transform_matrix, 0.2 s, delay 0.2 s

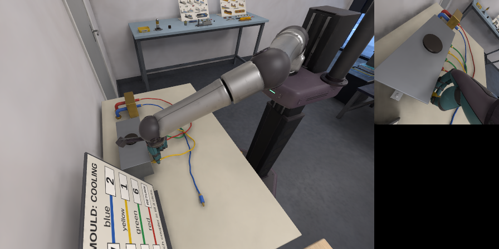R 655 95 57, -1 26 -97, -9 -96 -26, 7, tips 13 33 125, 24 56 126, 5 55 126, -11 42 56, -22 42 51. Base. Camera 673 516 648, -24 -67 -70, -94 35 -1
matrix: 0.996 -0.092 -0.014 0.655 -0.085 -0.962 0.258 0.095 -0.037 -0.255 -0.966 0.057; gripper: 0.007; thumb: 0.013 0.033 0.125; index: 0.024 0.056 0.126; middle: 0.005 0.055 0.126; ring: -0.011 0.042 0.056; little: -0.022 0.042 0.051
base: 0.000 0.000 0.000

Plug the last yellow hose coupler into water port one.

matrix: 0.996 -0.086 0.012 0.673 -0.087 -0.965 0.246 0.098 -0.010 -0.246 -0.969 0.059; gripper: 0.000; thumb: 0.018 0.060 0.116; index: 0.021 0.043 0.121; middle: 0.005 0.044 0.120
